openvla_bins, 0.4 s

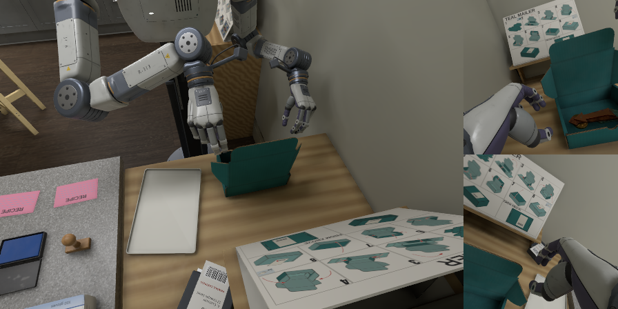R -29 -31 600, 16 73 67, 10 66 -74, 36, tips 15 21 125, 24 72 125, 7 72 125, -10 41 66, -21 39 59. L 196 -95 818, -27 85 45, -41 -52 75, 40, tips 15 -19 125, 24 -74 126, 6 -74 125, -10 -41 66, -21 -39 60. Base. Camera 747, 2 -59 -81

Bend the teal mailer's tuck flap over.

149 125 122 123 111 123 95 128 128 128 128 128 128 128 128 128 128 128 128 128 128 128 121 134 142 121 150 145 106 128 128 128 128 128 128 128 128 128 128 128 128 128 128 128 128 128 128
